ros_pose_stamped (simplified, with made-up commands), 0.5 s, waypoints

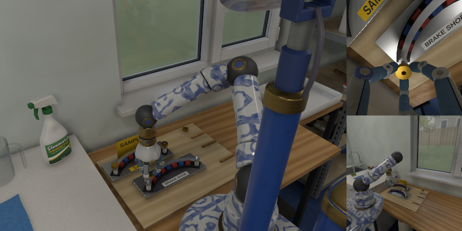R 447 96 103, 0 0 -100, -94 -35 0, 24, tips 0 -20 146, 17 10 146, -17 10 146. Base. Camera -281 491 905, 69 -47 -55, -56 -83 1
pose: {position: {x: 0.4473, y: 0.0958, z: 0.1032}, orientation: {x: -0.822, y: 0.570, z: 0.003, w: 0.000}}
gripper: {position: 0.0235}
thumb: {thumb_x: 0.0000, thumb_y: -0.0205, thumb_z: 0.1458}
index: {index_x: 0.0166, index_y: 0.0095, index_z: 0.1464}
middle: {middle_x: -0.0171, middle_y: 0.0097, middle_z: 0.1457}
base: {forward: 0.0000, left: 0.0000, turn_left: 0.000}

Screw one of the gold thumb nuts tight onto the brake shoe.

pose: {position: {x: 0.4472, y: 0.0984, z: 0.0934}, orientation: {x: -0.819, y: 0.574, z: -0.003, w: 0.007}}
gripper: {position: 0.0084}
thumb: {thumb_x: 0.0000, thumb_y: -0.0094, thumb_z: 0.1408}
index: {index_x: 0.0032, index_y: 0.0005, index_z: 0.1391}
middle: {middle_x: -0.0032, middle_y: 0.0025, middle_z: 0.1387}
base: {forward: -0.0001, left: 0.0000, turn_left: 0.000}
